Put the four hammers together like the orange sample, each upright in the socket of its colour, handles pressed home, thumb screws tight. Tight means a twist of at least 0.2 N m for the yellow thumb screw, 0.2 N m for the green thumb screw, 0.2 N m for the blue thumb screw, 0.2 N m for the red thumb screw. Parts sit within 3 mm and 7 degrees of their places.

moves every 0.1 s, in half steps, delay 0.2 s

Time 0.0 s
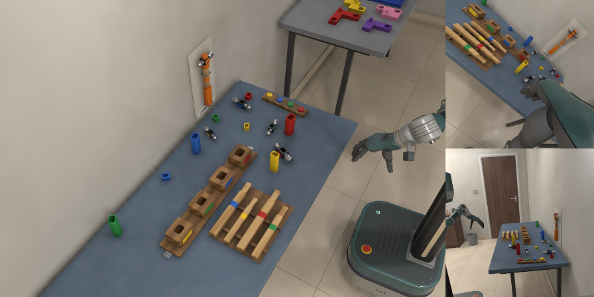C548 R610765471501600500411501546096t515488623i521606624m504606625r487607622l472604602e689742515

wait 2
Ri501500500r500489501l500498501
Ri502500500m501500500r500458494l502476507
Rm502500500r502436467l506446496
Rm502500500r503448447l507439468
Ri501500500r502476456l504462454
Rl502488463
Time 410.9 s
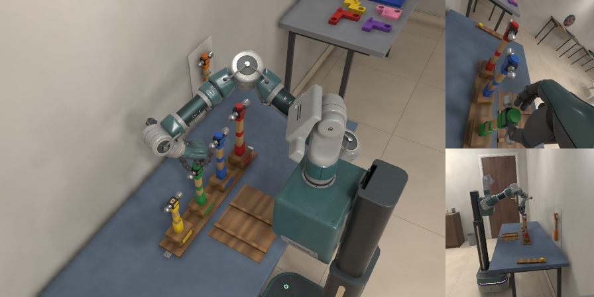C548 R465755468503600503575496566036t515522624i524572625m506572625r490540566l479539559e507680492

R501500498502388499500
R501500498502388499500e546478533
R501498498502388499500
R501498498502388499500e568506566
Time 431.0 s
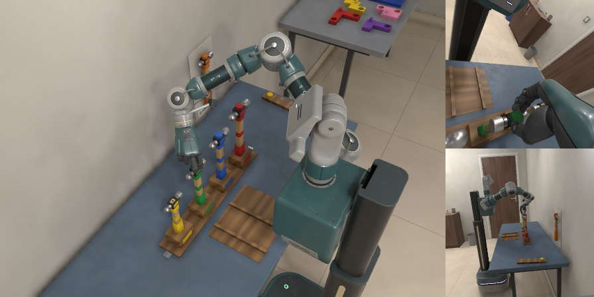C548 R465755469501600496511496401017t513531624i524560625m507566625r490543556l478542551e533680514

R498498499500518500500t510523492i498492497m498485494
hold
Rt511524491m498484493
R499498498501498502500
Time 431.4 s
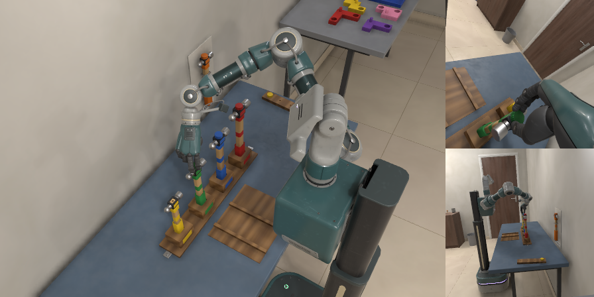C548 R465755469500600496488496401017t513531624i524560625m507566626r490543556l478542551e537680516

R498500499501478502500
R497500497500454500500t509521493i499493498m500486495
R497498497499442498500t503509498i500497499m500494498
R499498496502444499500t497500500i500500499m500501500
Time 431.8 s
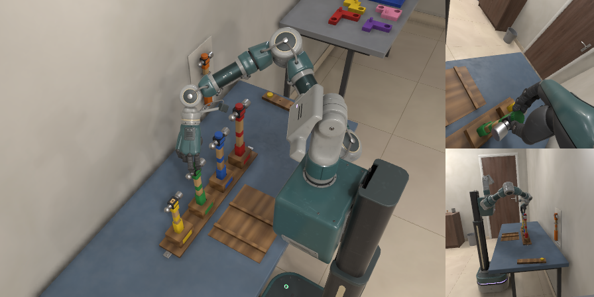C548 R465755469500600496504496400017t516531624i523561625m506565625r490543556l478542551e534682515

R501498496502460499500t495499500i500500499m500502500
R503496497500480500500t495498500i500501500m500503500
R501486498t497498499i500502500m500503500
R501470498500498500500t498495500i500505501m500505500
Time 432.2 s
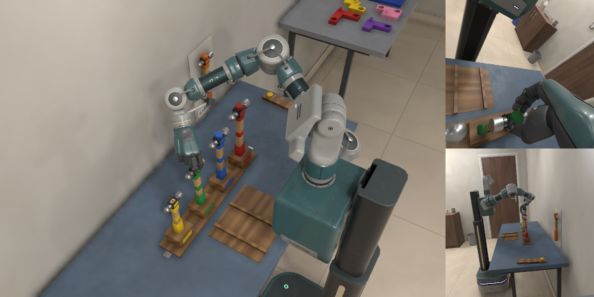C548 R464755469501600496532496405020t516529624i524561624m506567626r490543556l478542551e527684512

R500448506502488499500t500491500i500510501m500508500r500499502l500499501
R498434521502474499500i500509501m500504500r500498506l501498505
R494450547500462500500t501495500i500507500r500498504l500498504
R496480576500454500500r500498507l501498506
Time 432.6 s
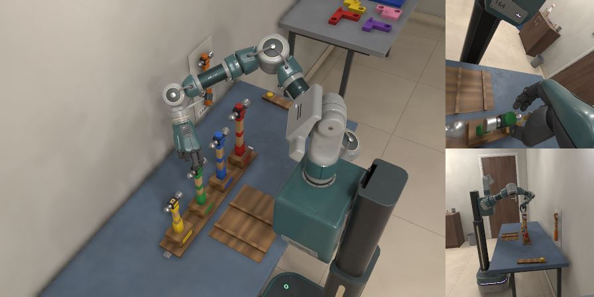C548 R464747470501600497539496408034t514523624i524569625m506574626r490543557l478541551e527681511

R500512596501448498500
R505530600501444498500r500499505l501500504e466530491
R513538600502440499500r500500502l500500502
R520538600502436499500
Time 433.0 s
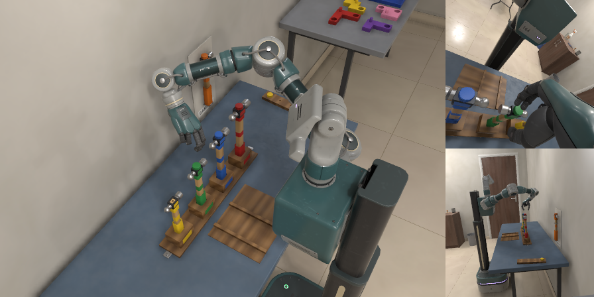C548 R464745487502600497567496426039t514520624i524573625m506574626r490540564l479539558e521686509

R526536601504434499500
R532534599504434499500e502510506
R538530599502434499500e515500510
R544526598502432499500
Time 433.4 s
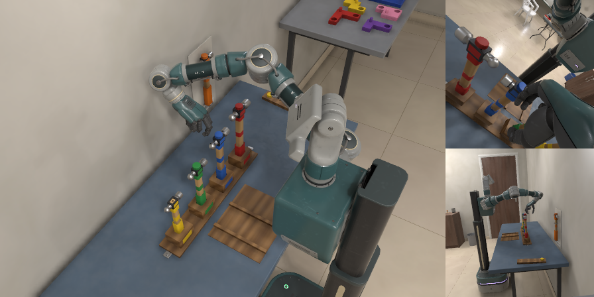C548 R469753511503600498595496469039t514520624i524574625m506574626r490540566l478539559e520690510

R548524599504432499500
R552522598504432499500
R553520595502430499500
R555520595502430499500e571490530
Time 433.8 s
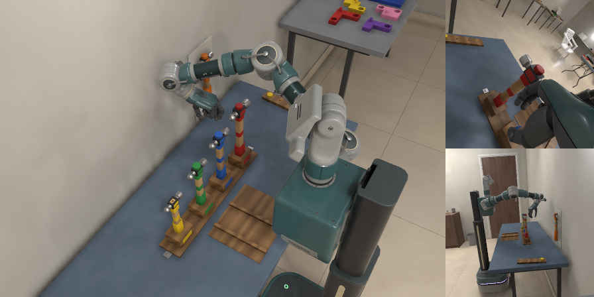C548 R477758530504600500599496511039t514520624i524574625m506574626r490540566l478539559e529689516

R557520594502432501500
R561522591502432501500
R562524589502432499500e606532539
R562524589502434499500e618554538
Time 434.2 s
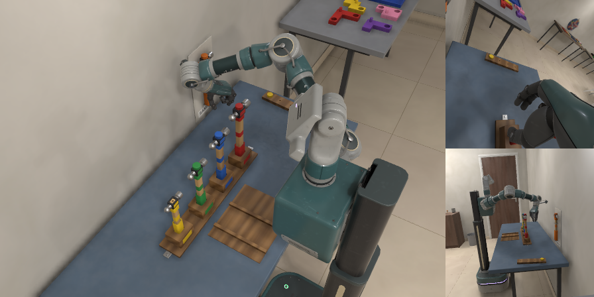C548 R488762550503600502583497556039t514520624i524574625m506574626r490540566l478539559e546688522

R564526588502436499500e623566530
R566526588502436501500e621564518
R567528585502438501500e614552506
R567530583502440501500e607546495
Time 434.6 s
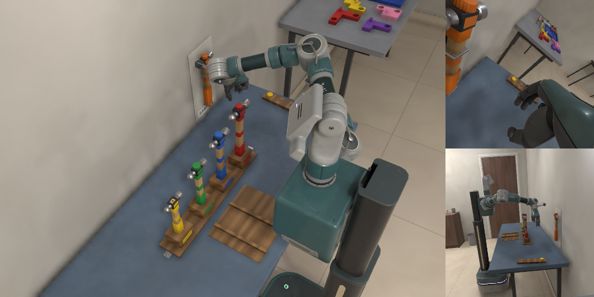C548 R501767569502600502548497588039t514520624i524574625m506574626r490540566l478539559e570699528

R564532582502442501500e595548490
R567536583502444501500
R567540583502460501500
R566542579502478501500
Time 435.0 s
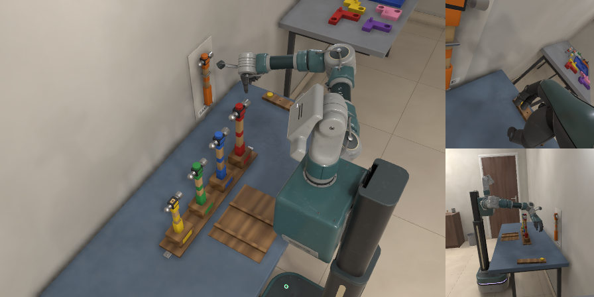C548 R515774587501600503508497600039t514520624i524574625m506574626r490540566l478539559e590708527

R563548576502490501500
R562554574
R559562569
R553568562
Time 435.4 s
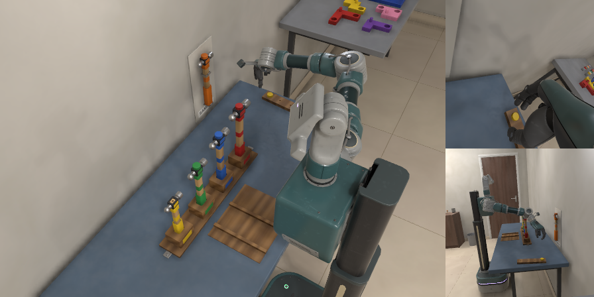C548 R528783605500600503493497600039t514520624i524574625m506574626r490540566l478539559e592712527

R542574546
R528574532
R514558515
R507538502502500499500
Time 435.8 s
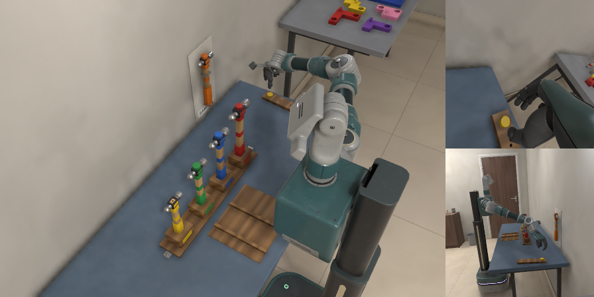C548 R539800618499600503493497600039t514520624i524574625m506574626r490540566l478539559e585718528

R503518497
hold
hold
hold
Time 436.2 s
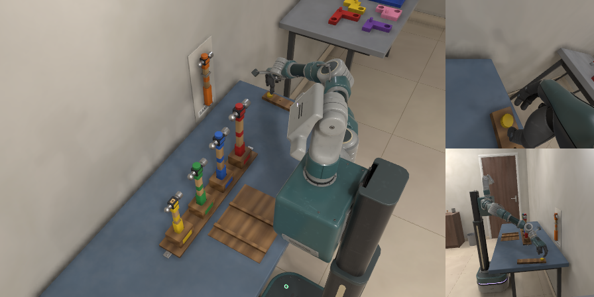C548 R540806619500600504493496600039t514520624i524574625m506574626r490540566l478539559e582720529

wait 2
R498494494
hold
R500496494
hold
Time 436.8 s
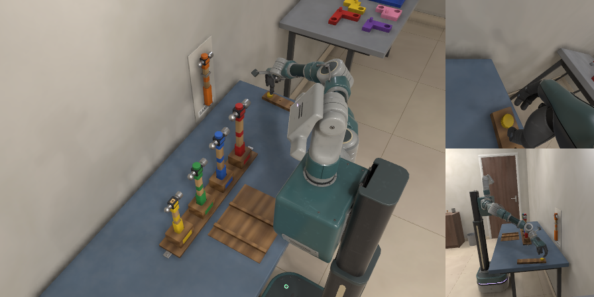C548 R539805619500600504492496600039t514520624i524574625m506574626r490540566l478539559e582720529

hold
R500508494
R500520494
R498530494
R499532496t501503500i500498500m500497500
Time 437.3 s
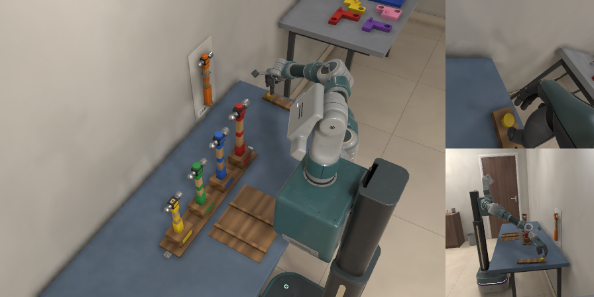C548 R540808618500600504492496600039t514520624i524574625m506574626r490540566l478539559e581721529

R501526496i500499500m500498499
R501516496t501508499i500497500m500496499r500500498l501501498
R501506496t501500500i500500501m500499500r500500501l501500500
Rt500503500i500498500m500498500r500501500
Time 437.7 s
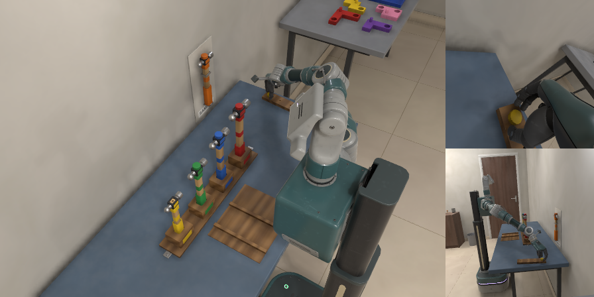C548 R539814618500600504493496600032t515524624i524572625m506571625r490540565l479539558e578724529

Rt500498501i500499500m500500501r500500501
Rt499500500i500496499m500498500l500500501
Rt500503500i500495500m500495500
Rt500504500i500495500
Ri500496500m500495500
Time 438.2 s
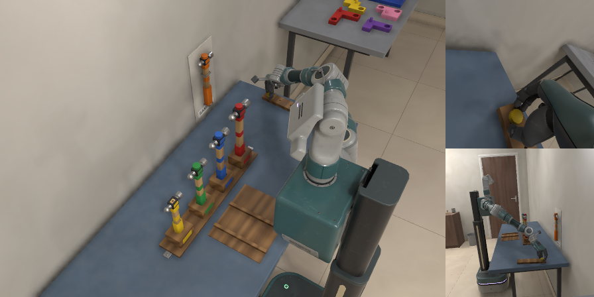C548 R539814618500600504493496600029t515525624i524568625m506568625r490540566l479539560e578725529

Rt500504500i500495500m500495500
Rt500504500i500495500m501500500
Rt499500500i500495500
Rt500503499i500499499m500497499
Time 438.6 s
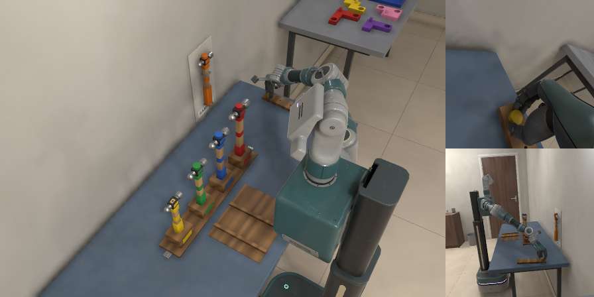C548 R539814618500600504493496600022t515527625i524563626m506564626r490540566l479539560e578725529

Rt500508498i499498499m499494498r500500498l500500498
Rt501512497i499496498m499493498r500500497
Rl501500497
Ri499495498m500494498r500500497l501501497
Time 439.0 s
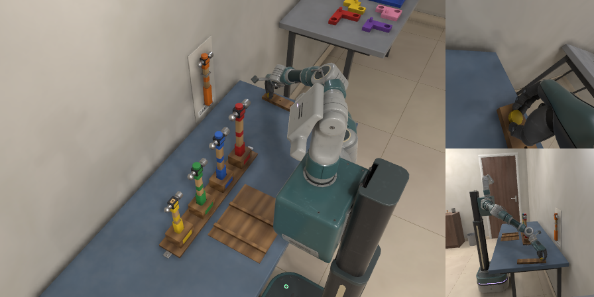C548 R539814618500600504493496600020t515528624i524563625m506564625r490540564l479539558e578725529

Ri499495499r500500497
Rr500500497l500500498
Rr500500497l500500498
R501496496
R501482496t501511497r500501497l500501498
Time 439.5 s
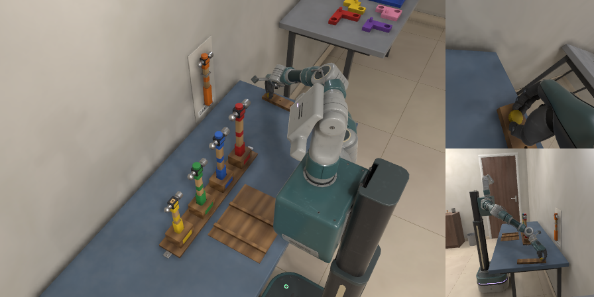C548 R539814618500600504492496600020t515528624i524563625m506563625r490540560l479540555e578725529

R498466492
R487452477500498500500
R474442459500494500500r499501499l500501498
R461436442500486500500
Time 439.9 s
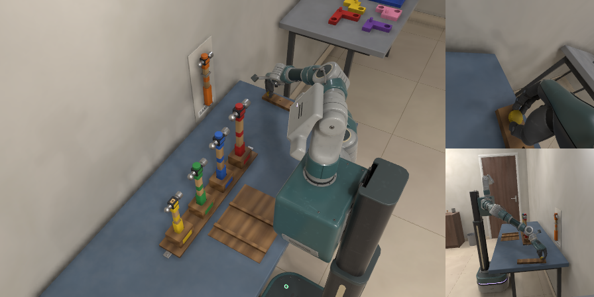C548 R539810618500600504492496600020t515529624i524563625m506563625r490541557l479540553e582721529

R452432430500480500500
R446432424500476500500r500501499
R443436420500474500500
R441440421500474500500
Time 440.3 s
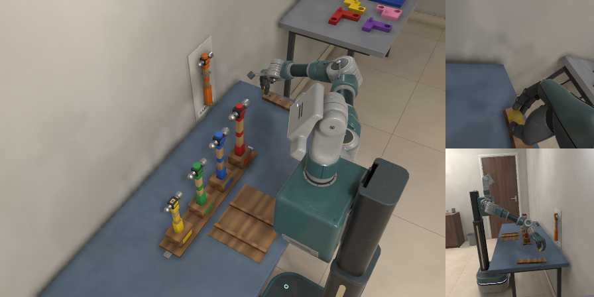C548 R530796606499600504482496598020t515529624i524563625m506563625r490542557l478541551e593715526

R438442420500474500500
R436444420498472501500
R434446421498472501500
R434450421500472500500
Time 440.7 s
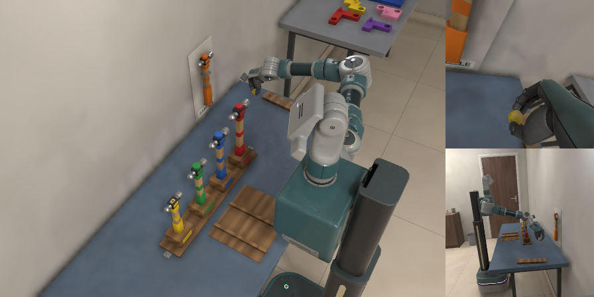C548 R517784590498600504463495593020t515529624i524563625m506563625r490542556l478541551e598714525

R432452419500472500500e485486504
R431454417500470500500e481482505
R429456418500470500500
R431460417500470500500
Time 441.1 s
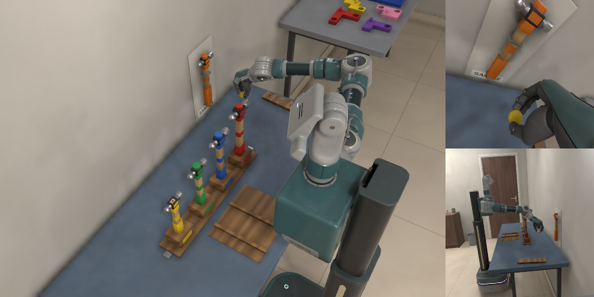C548 R503774573498600504445496583020t515529624i524563625m506563625r490542556l478541551e596711525

R431462417500470500500
R431464415500470500500
R432466411498470501500
R433468409498470501500e457480508
